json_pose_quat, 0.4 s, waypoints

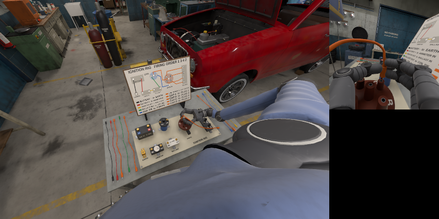R 507 -373 985, 17 98 9, 98 -18 10, 5, tips 0 -15 157, 15 10 160, -15 13 160. Base. Camera 122 -42 1725, 56 -26 -79, -43 -90 0
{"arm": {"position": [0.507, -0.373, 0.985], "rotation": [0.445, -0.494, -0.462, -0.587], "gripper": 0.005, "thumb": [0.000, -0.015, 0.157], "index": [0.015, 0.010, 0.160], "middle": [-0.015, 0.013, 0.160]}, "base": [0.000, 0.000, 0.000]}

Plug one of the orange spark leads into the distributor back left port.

{"arm": {"position": [0.507, -0.369, 0.978], "rotation": [0.448, -0.485, -0.458, -0.596], "gripper": 0.000, "thumb": [0.000, -0.001, 0.148], "index": [0.015, -0.002, 0.152], "middle": [-0.015, -0.001, 0.152]}}
